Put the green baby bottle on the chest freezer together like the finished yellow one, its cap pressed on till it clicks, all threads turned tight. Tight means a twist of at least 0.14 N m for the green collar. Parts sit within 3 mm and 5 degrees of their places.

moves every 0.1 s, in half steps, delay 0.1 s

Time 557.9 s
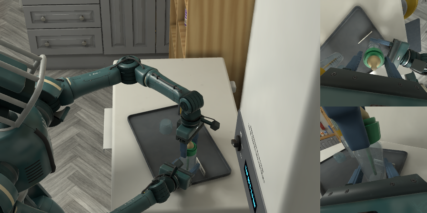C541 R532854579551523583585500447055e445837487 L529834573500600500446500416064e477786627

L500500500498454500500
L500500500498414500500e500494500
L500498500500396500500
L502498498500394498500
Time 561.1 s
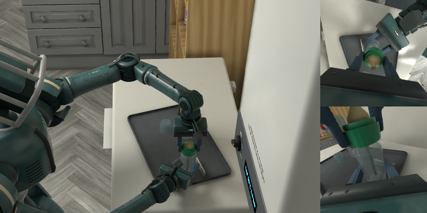C541 R532854579551522583585500447055e445837487 L529833573500600500400500498054e477783627

L500502500500606500500
L500502500500608500500e502500498
L500502500502610500500
L500502500502610500500
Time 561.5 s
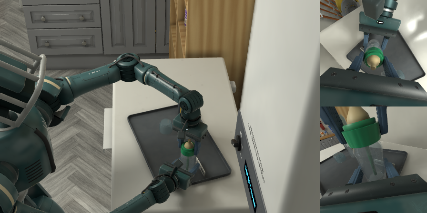C541 R532854579551522583585500447055e445837487 L529833573500600500424500565054e477783627

L500502500502610500500
L500502502502610500500e500500500
L500502502502610500500
L502502502502608500500
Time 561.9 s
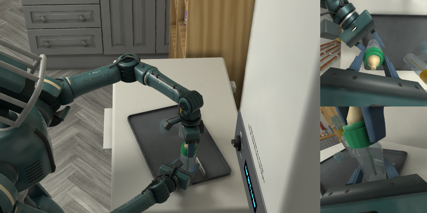C541 R532854579551522583585500447055e445837487 L529834573500600500487500599054e477784627

L502502502502608500500
L502502502502610498500e500498500
L502502502502610498500
L502502502502610498500
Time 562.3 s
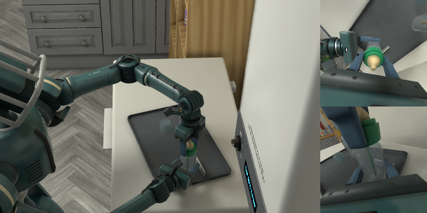C541 R532854579552522583585500447055e445837487 L529834573499600499572501569054e477785627

L502502500502608498500
L502502500502610496500e500494500
L502502500502610496500
L502502500502604498500
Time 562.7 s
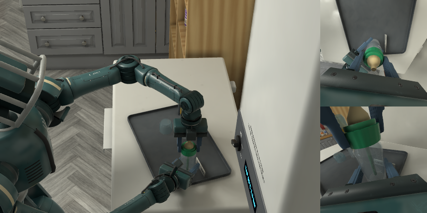C541 R532854580552523583585499447055e445837487 L529834573499600500600501494054e477785627

L502502500500580498500
L502502500500552498500
L502502500500524498500
hold
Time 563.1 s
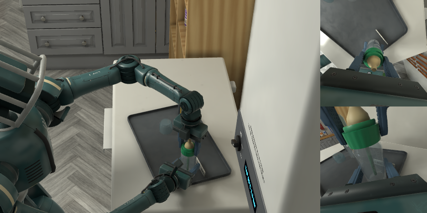C541 R532854579552522582584500446055e445837487 L529834573500600500579501439054e477786627

hold
L500502498498504500511
hold
hold
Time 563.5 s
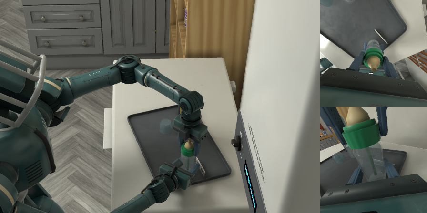C541 R532854579552522582584500446055e445837487 L529834573500600500577500437055e477786627

hold
hold
hold
L500472500
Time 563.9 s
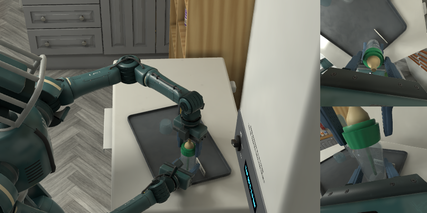C541 R532854579551523583585500447055e445837487 L529834573500600500577500436065e477786627

L500442502502500500500
L495420510504498496500e498460496
L490416523509498495491e489456507
L479428548511498491500
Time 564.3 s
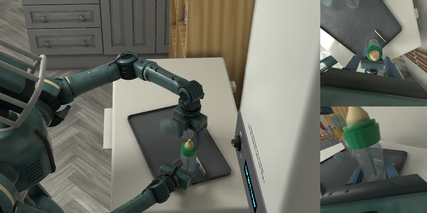C541 R532854579551523583585500447055e445837487 L529821574502600502577500436063e477781627

L469448571513498489492
L463472589515496489500
L461496595515496491506
L459520596515496489500
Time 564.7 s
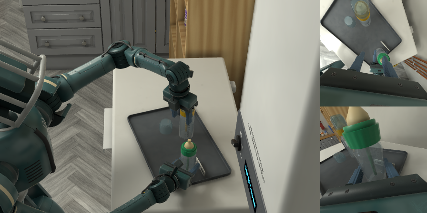C541 R532854579551523583585500447055e445837487 L522811591510599513578500438051e470776637

L461538593517496488506
L464556583517496490500
L469568571517496490503e445526551
L474578564515498491500e448524543
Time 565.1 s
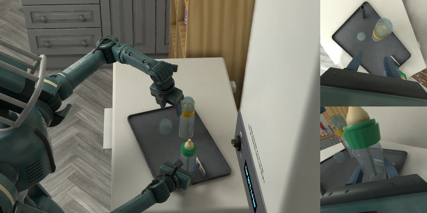C541 R532854579551523583585500447055e445837487 L514821610518595525580500440064e457782652

L476584558511498493500
L479586552509498495500
L482582544507500495503
L485568535
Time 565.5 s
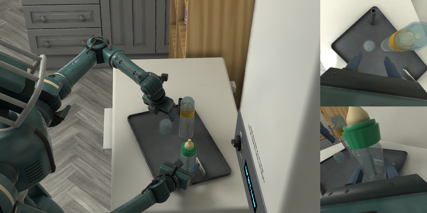C541 R532854579551523583585500447055e445837487 L509839623523592533581500441067e446788660

L490548523
L495524512
hold
hold
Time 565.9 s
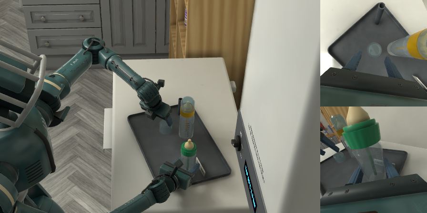C541 R532854579551523583585500447055e445837487 L507847627524591533581500441067e441791663

hold
L507522507
L515544515
L516550520500498502500
L514546517
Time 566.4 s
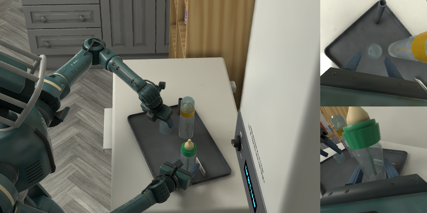C541 R532854579551523583585500447055e445837487 L508852628524591533581500441067e442792663

L511536513
L507524509
L504514504
hold
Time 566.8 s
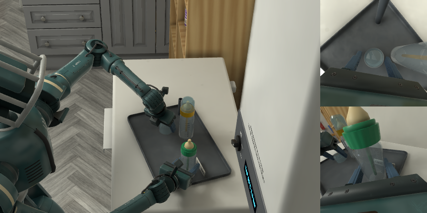C541 R532854579551523583585500447055e445837487 L510860631523592533581501442067e443793662

L500500500
L500498500500500500481
hold
L500500500
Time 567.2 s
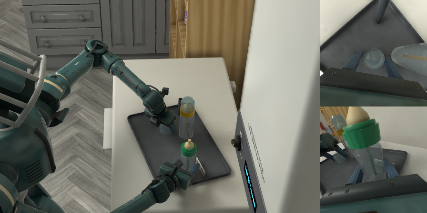C541 R532854579551523583585500447055e445837487 L510861632523592533581501442062e443793662

hold
hold
L500502500500500500496
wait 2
L503474494500510500500
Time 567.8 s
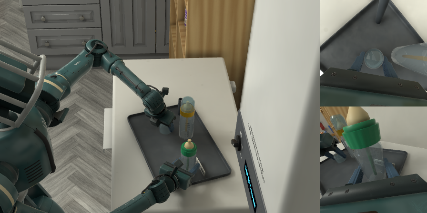C541 R532854579551523583585500447055e445837487 L510861632523592533581501442049e443793662

L506446484500522498500
L510428461500534498500
L514422437500544500500
L520424422500544500500e526478484
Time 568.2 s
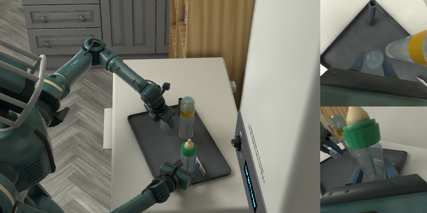C541 R532854579551523583585500447055e445837487 L511851627529591529571500430049e441792663

L520430416500540500500
L518434413500536500500
L519438411500534502500
L519438409500538500500
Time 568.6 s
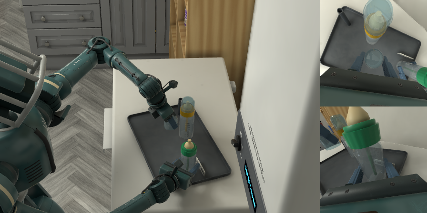C541 R532854579551523583585500447055e445837487 L515835609536591519546500411049e449787659

L519438409500540500500
L519440411500538500500
L518444415500534500500e540468458
L512456433500524500500
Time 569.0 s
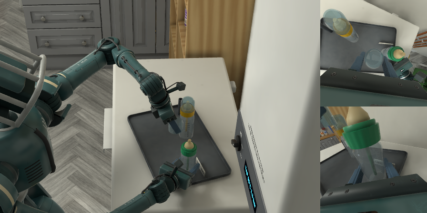C541 R532854579551523583585500447055e445837487 L519821589540591508518500402049e460782650

L509470453498516500500
L506486476
L503494492
hold
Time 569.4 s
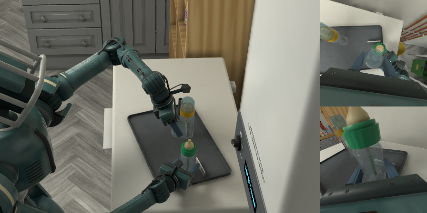C541 R532854579551523583585500447055e445837487 L521814578540591502505500400049e465778643

hold
L525504488
L547512474
L545530474502500500500
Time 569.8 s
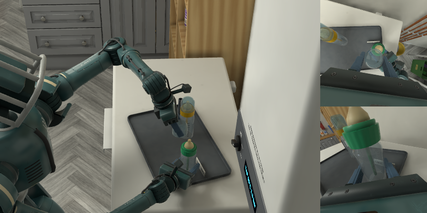C541 R532854579551523583585500447055e445837487 L523814577541591502505499400049e466777642

L530544485
L515546493
L504542498
L500532500
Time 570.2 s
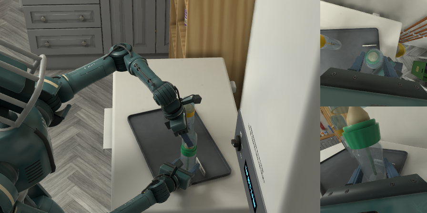C541 R532854579551523583585500447055e445837487 L530822573540592503505500400050e471780637

L500524500
L502524500
L502528500
L502528500500500500504
